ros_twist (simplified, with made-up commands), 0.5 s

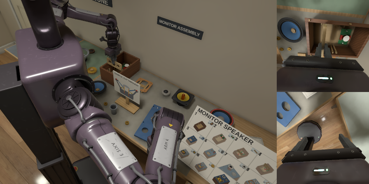R 302 -311 193, 0 0 -100, 0 -100 0, 110. L 409 442 159, 0 0 -100, 90 44 0, 8. Base. Camera 51 -604 979, 33 62 -71, 89 -45 2

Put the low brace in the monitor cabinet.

right_twist: {linear: {x: 0.000, y: 0.000, z: 0.000}, angular: {x: 0.00, y: 0.00, z: 0.00}}
right_gripper: {position: 0.110}
left_twist: {linear: {x: 0.000, y: 0.001, z: -0.080}, angular: {x: -0.02, y: 0.01, z: 0.00}}
left_gripper: {position: 0.000}
cmd_vel: {linear: {x: 0.000, y: 0.000}, angular: {z: 0.000}}
